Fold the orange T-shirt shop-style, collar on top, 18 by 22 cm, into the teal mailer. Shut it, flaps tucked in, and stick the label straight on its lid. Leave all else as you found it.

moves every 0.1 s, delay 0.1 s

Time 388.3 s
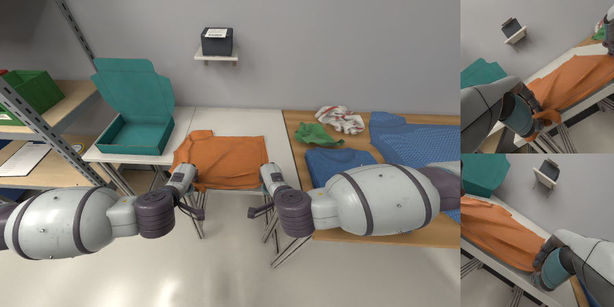C548 R535639337500594534499466594010t521543653i530573654m506573654e645559291 L467636336502594534495534406011t521458653i530427655m506427655e352580269 E500548

Rt500496500 L500498498i500497500m500497500
R500498498t500496500i500504500m500504500 Lt500505500i500495500m500495500
R501497499 L500497498t500502500i500498500m500498500
R502495499499498500500t500496500i500504500m500504500 L500495498t500504500i500496500m500496500
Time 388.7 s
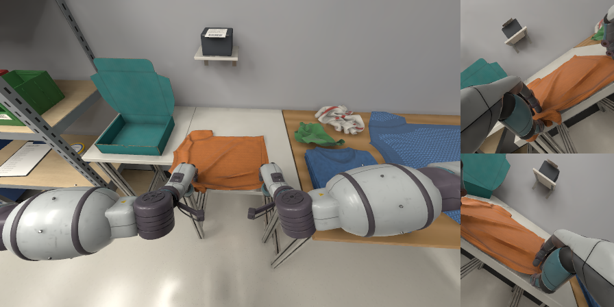C548 R535638336500594534499466594019t521538653i530578654m506578654e645559291 L467636335501594534495534406019t521462653i530422655m506422655e352580269 E500548

R503492500497496499500 L499491499498502500500t500502500i500498500m500498500e496490501
R505489499496494499500t501496500i500504500m500504500 L499488499496504500500t500505500i500495500m500495500e494484501
R506486500495492499500 L499485498495505500500t501502500i500498500m500498500e493482500
R507484499495490499500t500496500i500504500m500504500 L499483498495506500500t501504500i500496500m500496500e493481498
